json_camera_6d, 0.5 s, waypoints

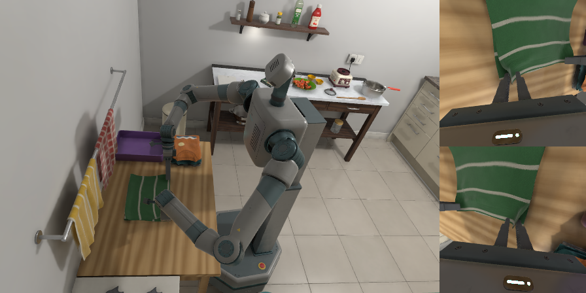R -288 168 1612, -4 96 28, -15 -29 95, 18. L -261 327 1432, -14 41 90, -6 -91 40, 18. Base. Camera 1238, 13 -75 -65
{"right": {"position": [-0.288, 0.168, 1.612], "rotation": [-0.988, 0.001, -0.151, -0.145, -0.287, 0.947], "gripper": 0.018}, "left": {"position": [-0.261, 0.327, 1.432], "rotation": [-0.988, -0.002, -0.151, -0.060, -0.913, 0.403], "gripper": 0.018}, "base": [0.000, 0.000, 0.000]}

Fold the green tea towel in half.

{"right": {"position": [-0.291, 0.142, 1.639], "rotation": [-0.985, -0.028, -0.170, -0.135, -0.488, 0.862], "gripper": 0.018}, "left": {"position": [-0.255, 0.352, 1.402], "rotation": [-0.984, -0.023, -0.177, -0.089, -0.795, 0.600], "gripper": 0.018}, "base": [0.000, 0.000, 0.000]}
